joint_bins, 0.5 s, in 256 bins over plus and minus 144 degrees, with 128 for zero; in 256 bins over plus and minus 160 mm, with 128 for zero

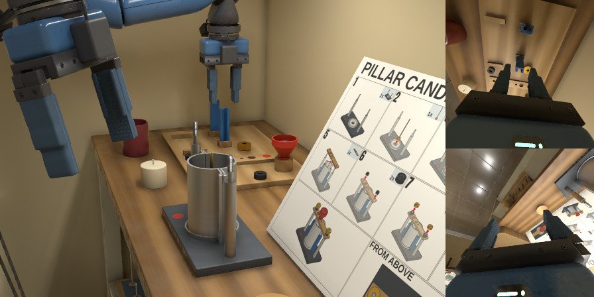R joints 23 -14 139 0 -110 7, 342 -327 1082, 23 -10 -97, 49 87 3, 94. L joints 11 22 77 0 -98 -94, 558 309 972, 0 0 -100, 99 13 0, 38. Torso joints 845. Base. Camera 395 -861 1254, 13 94 -32, 99 -14 0

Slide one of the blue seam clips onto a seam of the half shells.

128 128 128 128 128 128 255 128 128 123 128 133 128 1 128 128 128 128
